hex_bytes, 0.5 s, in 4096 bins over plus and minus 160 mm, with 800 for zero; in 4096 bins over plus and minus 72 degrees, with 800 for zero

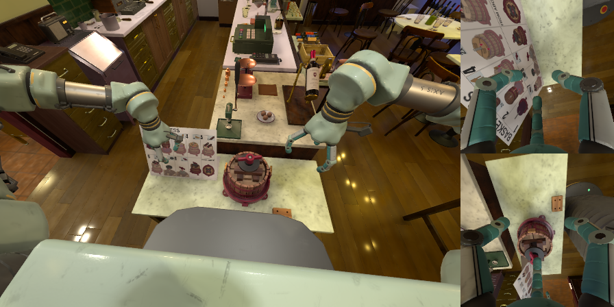R 240 409 296, 0 100 0, -67 0 -74, 100, tips 0 -58 146, 50 29 147, -50 29 146. L -246 516 374, 0 100 0, 16 0 -99, 56, tips 0 36 146, 31 -18 147, -31 -18 146. Base. Head 5 54. Camera 1389, 0 81 58, 100 0 0

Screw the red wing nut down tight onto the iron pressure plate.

done
